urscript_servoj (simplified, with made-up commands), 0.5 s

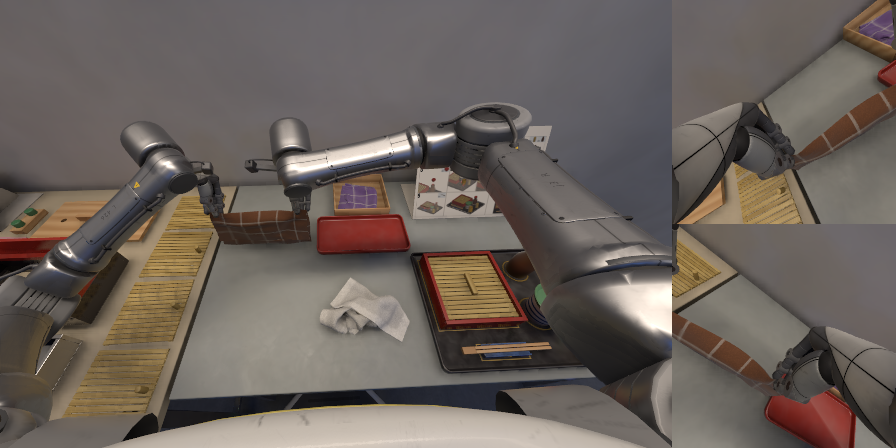R joints 84 27 -82 105 63 -83 98, 588 81 981, -28 1 -96, 96 0 -28, 0, tips 17 44 134, 25 56 136, 6 55 135, -11 51 131. L joints 33 50 -24 120 50 -101 48, 588 306 981, -27 0 -96, -96 0 27, 0, tips 17 -43 134, 25 -58 135, 7 -58 135, -11 -53 132. Torso joints 759. Base. Head -3 50. Camera 133 -2 1453, 64 -3 -77, -5 -100 0
right: servoj([1.4657, 0.4636, -1.4351, 1.8345, 1.1044, -1.4482, 1.7124])
right: rq_move(255)
right: set_thumb([0.017, 0.044, 0.134])
right: set_index([0.025, 0.056, 0.136])
right: set_middle([0.006, 0.055, 0.135])
right: set_ring([-0.011, 0.051, 0.131])
left: servoj([0.5823, 0.8809, -0.4275, 2.0950, 0.8800, -1.7713, 0.8414])
left: rq_move(255)
left: set_thumb([0.017, -0.043, 0.134])
left: set_index([0.025, -0.058, 0.135])
left: set_middle([0.007, -0.058, 0.135])
left: set_ring([-0.011, -0.053, 0.132])
set_torso([0.759])
set_base([0.000, 0.000, 0.0000])
set_head([-0.0513, 0.8730])

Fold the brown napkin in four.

right: servoj([1.4739, 0.4726, -1.4186, 1.8673, 1.1390, -1.4694, 1.7261])
right: set_thumb([0.018, 0.056, 0.130])
right: set_index([0.023, 0.047, 0.133])
right: set_middle([0.006, 0.052, 0.133])
left: servoj([0.6057, 0.9445, -0.4621, 2.1292, 0.9562, -1.7617, 0.8974])
left: set_thumb([0.018, -0.054, 0.130])
left: set_index([0.023, -0.050, 0.132])
left: set_middle([0.007, -0.056, 0.134])
left: set_ring([-0.011, -0.054, 0.132])
set_head([-0.0497, 0.8729])
